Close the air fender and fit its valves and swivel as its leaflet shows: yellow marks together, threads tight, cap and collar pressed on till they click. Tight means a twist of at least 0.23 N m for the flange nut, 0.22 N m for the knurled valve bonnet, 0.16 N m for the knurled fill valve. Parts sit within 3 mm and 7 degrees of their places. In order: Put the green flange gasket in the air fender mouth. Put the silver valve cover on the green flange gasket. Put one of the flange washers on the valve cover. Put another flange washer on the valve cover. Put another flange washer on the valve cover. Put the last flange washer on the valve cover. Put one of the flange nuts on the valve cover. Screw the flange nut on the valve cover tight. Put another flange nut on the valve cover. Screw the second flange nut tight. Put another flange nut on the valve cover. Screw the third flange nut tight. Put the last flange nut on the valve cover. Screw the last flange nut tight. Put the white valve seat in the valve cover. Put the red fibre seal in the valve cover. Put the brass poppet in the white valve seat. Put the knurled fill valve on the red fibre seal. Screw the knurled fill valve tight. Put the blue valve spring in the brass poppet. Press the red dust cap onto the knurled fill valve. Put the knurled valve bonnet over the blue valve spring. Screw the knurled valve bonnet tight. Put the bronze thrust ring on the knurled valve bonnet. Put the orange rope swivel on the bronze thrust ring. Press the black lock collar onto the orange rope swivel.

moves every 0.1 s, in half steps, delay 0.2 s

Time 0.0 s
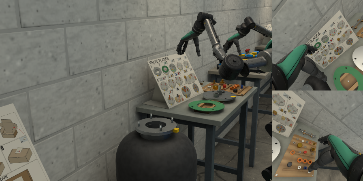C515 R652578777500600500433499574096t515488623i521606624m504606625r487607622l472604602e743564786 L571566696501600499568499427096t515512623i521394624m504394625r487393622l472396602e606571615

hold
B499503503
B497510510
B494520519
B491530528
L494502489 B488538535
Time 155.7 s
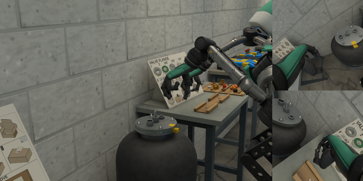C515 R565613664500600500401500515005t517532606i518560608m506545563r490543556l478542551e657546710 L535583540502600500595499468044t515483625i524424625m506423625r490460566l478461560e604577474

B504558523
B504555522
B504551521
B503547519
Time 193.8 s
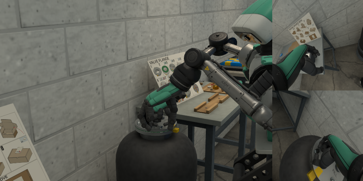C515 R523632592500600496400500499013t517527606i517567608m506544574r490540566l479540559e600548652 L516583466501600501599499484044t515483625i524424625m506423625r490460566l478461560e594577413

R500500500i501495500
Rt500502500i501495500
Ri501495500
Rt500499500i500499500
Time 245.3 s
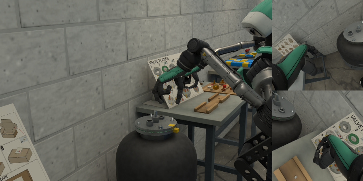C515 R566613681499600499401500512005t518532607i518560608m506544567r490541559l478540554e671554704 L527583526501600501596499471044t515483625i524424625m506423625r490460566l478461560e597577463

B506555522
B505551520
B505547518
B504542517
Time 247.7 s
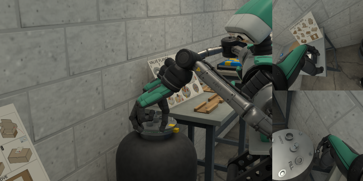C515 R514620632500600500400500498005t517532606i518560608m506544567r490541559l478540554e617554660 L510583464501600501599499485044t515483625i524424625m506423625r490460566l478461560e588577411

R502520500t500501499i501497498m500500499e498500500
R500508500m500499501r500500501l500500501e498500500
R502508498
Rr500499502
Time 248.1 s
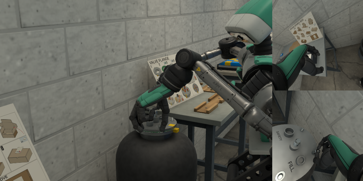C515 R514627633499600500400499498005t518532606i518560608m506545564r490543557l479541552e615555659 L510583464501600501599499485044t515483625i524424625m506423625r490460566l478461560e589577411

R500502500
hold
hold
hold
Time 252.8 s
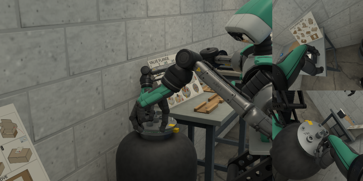C515 R514632632501600501491501400005t517532606i518560608m506545563r490543556l478542551e592565651 L510583464501600501599499485044t515483625i524424625m506423625r490460566l478461560e589577411

R502500502500514502500
hold
hold
R502500500500494500500t501503499i501496498
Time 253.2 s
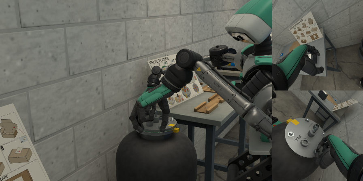C515 R514631632501600500452500412005t517533606i518560609m506545563r490543556l478542551e603564656 L510583464501600501599499485044t515483625i524424625m506423625r490460566l478461560e589577411

R502500500500486500500t500499500i500499500
R502500500500468500500i500501500
R502498500500448500500t500498500i500502500
R500496500500422500500t500497500i500503500
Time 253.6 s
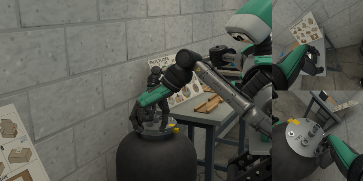C515 R514631632500600500456500410005t517533606i518560609m506545563r490543556l478542551e602564656 L510583464501600501599499485044t515483625i524424625m506423625r490460566l478461560e588577411

R500496500500400500500t500497500i500503500
R498494498500390500500t500496500i499505499m500499504r500500503l501498502
R498492498500386500500t500498500m500498507r500499504l500499503
R500494498500386498500i500502499m500498508r500498507l501498506
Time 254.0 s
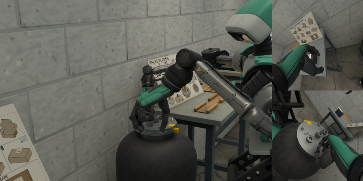C515 R514631633500600500506500400010t517530606i518564609m506545563r490543556l478542551e589566649 L510583464501600501599499485044t515483625i524424625m506423625r490460566l478461560e588577411

R500498498500388498500m500500506l500500504
R500498498502388498500m500501504r500501504l500500502
R502498498502386500500m500501503r500500502l500500502
R502498500502386500500r500500502
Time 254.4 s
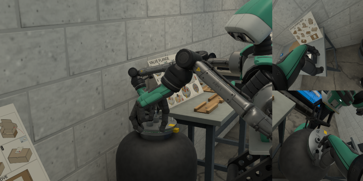C515 R514630633500600499576500435012t517528606i517567608m506543571r490541562l478540556e572568634 L510583464501600501599499485044t515483625i524424625m506423625r490460566l478461560e588577411

R500498500502388498500r500499502e498468498
R500498500502388498500l501500501
R500498500502388500500
R502498502500388500500
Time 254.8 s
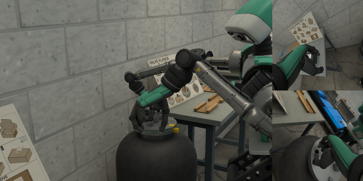C515 R514630632500600500600500509013t517528606i518567608m506544574r490541565l478540558e569563630 L510583464501600501599499485044t515483625i524424625m506423625r490460566l478461560e588577411

R502498502500388500500l500499501
R502498500500388500500
R500500500500388500500e547462542
R500500500500390500500
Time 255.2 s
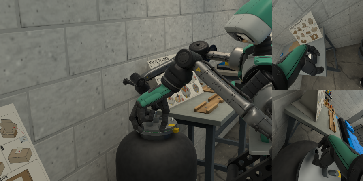C515 R514630633500600500562500578013t517528606i518567608m506544574r490541566l479540559e574556636 L510583464501600501599499485044t515483625i524424625m506423625r490460566l478461560e588578411

R500498500500390500500
R502498498500388500500
R502500498498388500500e592512559
R500502500498388500500
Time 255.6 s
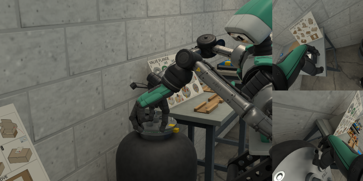C515 R514630633500600501487499599013t517528606i518567608m506544574r490541566l478539559e586549646 L510583464501600501599499485044t515483625i524424625m506423625r490460566l478461560e588578411

R500504502498390502500e597536548
R500506500500394502500
R500508502498402502500
R497502504498432502500
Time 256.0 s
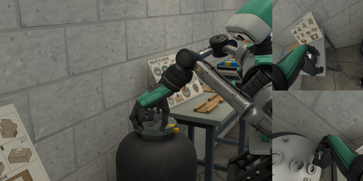C515 R514630632501600500419500559013t517528606i518567608m506544574r490541566l478539559e605552656 L510583464501600501599499485044t515483625i524424625m506423625r490460566l478461560e589577411

R499500504498470502500
hold
hold
hold
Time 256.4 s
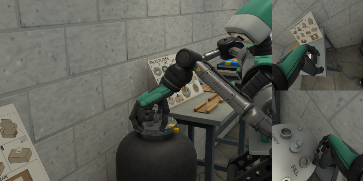C515 R514631632500600501401500513013t517528606i518567608m506544574r490541566l478539559e613555659 L510583464501600501599499485044t515483625i524424625m506423625r490460566l478461560e588578411

R500500502500500500500
Rt500504500i500496500
Rt500505500i500495500
Ri500495500
Ri500495500
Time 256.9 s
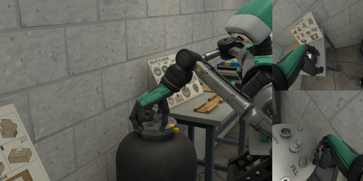C515 R514631632500600500401500513012t517528606i518566608m506544574r490541566l478539559e613555659 L510583464501600501599499485044t515483625i524424625m506423625r490460566l478461560e588578411

Ri500499500
Rt500501500
Rt500502500
Rt500503500
Rt500503500
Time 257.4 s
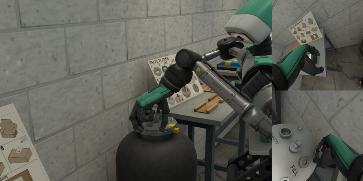C515 R514631632500600500401500513005t517533606i518563608m506544574r490541566l478539559e613555659 L510583464501600501599499485044t515483625i524424625m506423625r490460566l478461560e588578411

Rt500499500i500498499
Rt501501498i501495498m500500499r500500499l501501499
Rt501504497i501493497m500500497r500500497l501500497
R500500500500512500500t501505497
R502500498500552500500i501493497m500500497r500500497l501500497e482512496
R502502500500590500500m500500497r500500497l501501497
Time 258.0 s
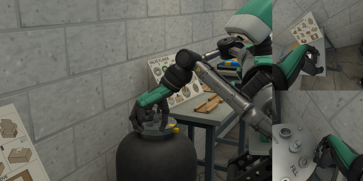C515 R514631633500600500401500514004t518533606i518562608m506544572r490541564l479539558e613555659 L510583464501600501599499485044t515483625i524424625m506423625r490460566l478461560e588578411

R500502500500608500500m500500497
R500502500500610500500m500500497r500500497l500500498
R500500500502610500500t500506498m500500497r500501497l500500498e412494460
R500500500502610500500m500500497l500500498
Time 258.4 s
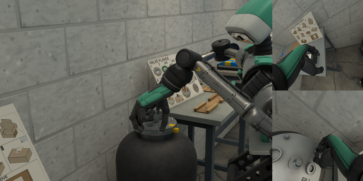C515 R514631633500600500427500569004t518533606i518561608m507544569r490540561l479540554e606557657 L510583464501600501599499485044t515483625i524424625m506423625r490460566l478461560e588577411

R500500500502610498500e413502446
R500502500500610498500m500500497r500501498l500501499
R500500500500610498500
R500502500500612498500e440518445
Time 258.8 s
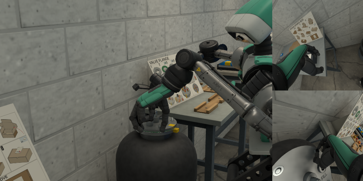C515 R514631633499600500496500600004t518533606i518561608m507544565r490541558l479540552e588557648 L510583464501600501599499485044t515483625i524424625m506423625r490460566l478461560e589577411

R500502500502612498500i501495497m500501499r500501499l500501499e443500440
R500502500502610498500e449496441
R500500502500610500500
R500500502500610500500
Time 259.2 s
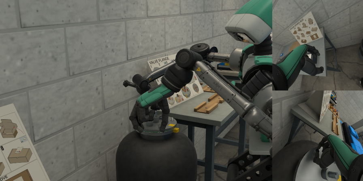C515 R514631632500600501568499573005t517533606i518561608m507544563r490542557l478541551e575559637 L510583464501600501599499485044t515483625i524424625m506423625r490460566l478461560e589577411

R500500502500610500500
R500500502500610500500
R502500502500610500500
R502500502500610500500
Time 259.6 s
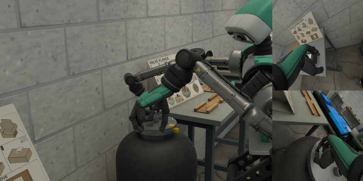C515 R514632632500600501600500504005t517533607i518561608m507545563r490543556l478542551e569564629 L510583464501600501599499485044t515483625i524424625m506423625r490460566l478461560e588578411

R502502502500612500500
R502502502500612500500e547500560
R502502502500610502500
R502502502500610502500
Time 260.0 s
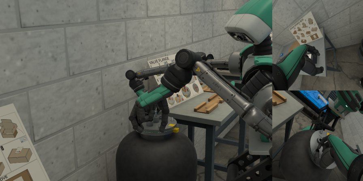C515 R514632632501600501574500432005t517533606i518561608m507545563r490543556l478542551e571569632 L509583464501600501599499485044t515483625i524424625m506423625r490460566l478461560e588577411

R502500502498610502500
R502500502498612502500
R502500502500612500500
R504500503500598502500
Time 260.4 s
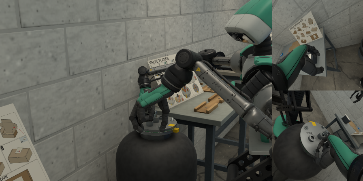C515 R514632632501600501506501400005t517533606i518561607m507545563r490543556l478542551e586567647 L510583464501600501599499485044t515483625i524424625m506423625r490460566l478461560e588578411

R502500502498558502500
R502500500498522502500
hold
hold
